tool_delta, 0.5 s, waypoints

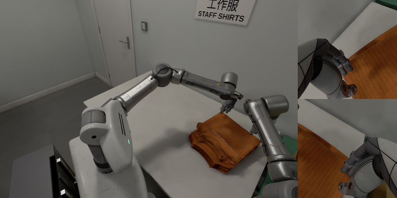R 546 625 490, -21 97 -13, 82 25 51, 20, tips 15 29 134, 24 64 136, 7 67 135, -12 71 131. L 456 627 648, -22 97 -13, -83 -25 -50, 28, tips 15 -27 134, 25 -72 135, 6 -71 135, -11 -66 132. Base. Camera 792, -1 63 78, 100 2 0

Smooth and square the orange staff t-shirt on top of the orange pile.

R502523521489500500483t502508500i500490500m500490500r500492500 L502475519511501500487t501494500i500508500m500508500r500511500 B500500500
